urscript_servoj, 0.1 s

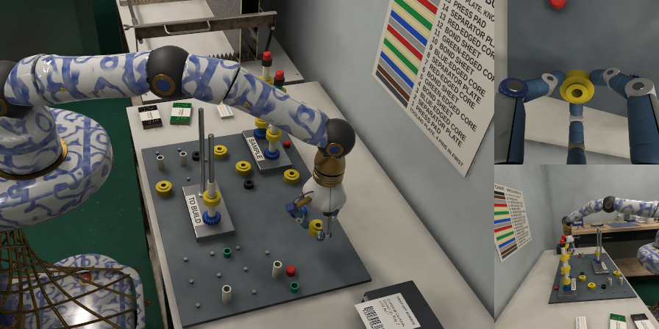R joints 20 70 -3 43 3 66 -107, 658 -235 81, 1 -1 -100, 10 99 -1, 33, tips 0 -23 146, 22 13 146, -22 12 146. Torso joints 509. Base. Camera 313 -898 913, 19 72 -67, 97 -22 4
servoj([0.3506, 1.2249, -0.0607, 0.7585, 0.0571, 1.1510, -1.8618])
rq_move(196)
set_thumb([0.000, -0.023, 0.146])
set_index([0.022, 0.013, 0.146])
set_middle([-0.022, 0.012, 0.146])
set_torso([0.509])
set_base([0.000, 0.000, 0.0000])

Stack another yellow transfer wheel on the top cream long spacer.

servoj([0.3272, 1.0452, -0.0954, 0.9697, 0.0856, 1.1266, -1.8791])
rq_move(222)
set_thumb([0.000, -0.013, 0.142])
set_index([0.009, 0.006, 0.141])
set_middle([-0.009, 0.005, 0.141])
